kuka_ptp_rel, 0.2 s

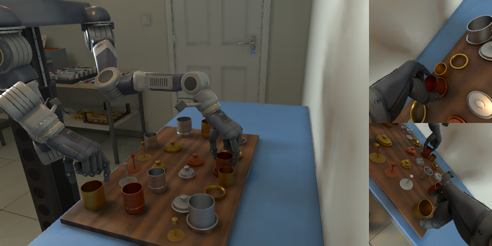R joints -15 13 57 123 23 -111 -51, 371 -298 95, 0 0 -100, 94 34 0, 46, tips 15 5 124, 15 88 125, 6 44 74, -10 40 66, -21 39 59. L joints -45 65 60 46 -42 -56 -18, 660 -63 67, 0 0 -100, -94 35 0, 31, tips 15 -14 124, 15 -76 126, 6 -44 68, -10 -41 60, -21 -40 55. Torso joints 570. Base. Camera 815 -764 458, -34 87 -36, 94 35 -5

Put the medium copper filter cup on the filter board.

L: PTP_REL {A1 0.19, A2 -0.64, A3 0.05, A4 -0.51, A5 0.35, A6 0.86, A7 0.04}
L: GRIP(16.2)
